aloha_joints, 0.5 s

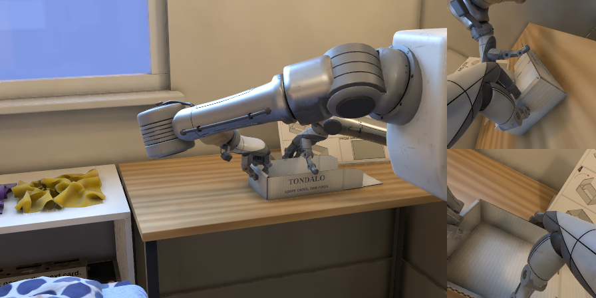R joints 48 14 -50 91 26 -81 70, 673 61 812, -13 25 -96, 99 2 -12, 104, tips 6 -39 115, 25 132 120, 6 132 121, -11 132 119. L joints 47 59 -54 99 106 -40 -66, 657 192 816, 31 -23 -92, 1 97 -24, 0, tips 17 -42 131, 18 -61 133, 7 -48 68, -11 -46 60. Torso joints 676. Base. Camera -709 713 1305, 92 -28 -27, -29 -96 -1
[0.818, 1.027, -0.945, 1.734, 1.851, -0.702, -1.158, 0.00, 0.017, -0.042, 0.131, 0.018, -0.061, 0.133, 0.007, -0.048, 0.068, -0.011, -0.046, 0.060, 0.839, 0.249, -0.878, 1.586, 0.446, -1.411, 1.216, 1.00, 0.006, -0.039, 0.115, 0.025, 0.132, 0.120, 0.006, 0.132, 0.121, -0.011, 0.132, 0.119, 0.676, 0.000, 0.000, 0.000]

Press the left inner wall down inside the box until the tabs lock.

[0.801, 1.001, -0.951, 1.702, 1.848, -0.703, -1.180, 0.00, 0.020, -0.072, 0.117, 0.023, -0.033, 0.118, 0.007, -0.048, 0.068, -0.011, -0.046, 0.060, 0.799, 0.252, -0.902, 1.587, 0.364, -1.334, 1.232, 1.00, 0.005, -0.034, 0.118, 0.025, 0.132, 0.120, 0.006, 0.132, 0.121, -0.011, 0.132, 0.118, 0.676, 0.000, 0.000, 0.000]
